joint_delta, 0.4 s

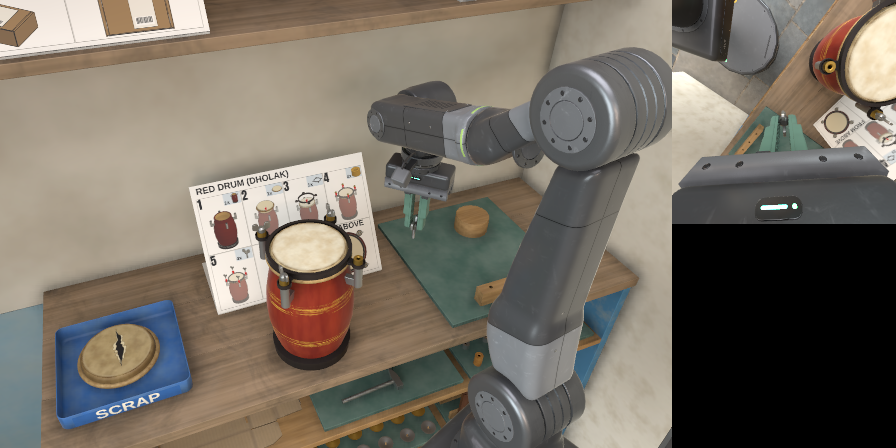R joints 11 10 98 0 72 55, 393 -133 347, 0 -1 -100, 91 41 -1, 12. Torso joints 474. Base. Camera -112 510 967, 59 -52 -62, -66 -75 0

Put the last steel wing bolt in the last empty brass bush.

R374528479507494707488 B500500500
